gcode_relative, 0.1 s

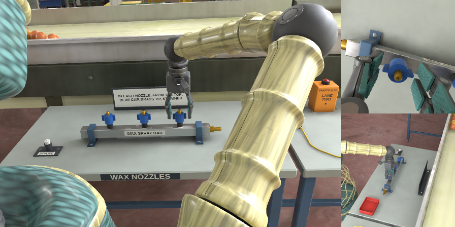R 813 -86 113, 0 0 -100, -17 99 0, 59. Camera -160 -287 623, 86 21 -46, 21 -98 -5

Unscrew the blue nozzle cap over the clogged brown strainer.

G91 G1 X-2.7 Y14.0 Z11.7
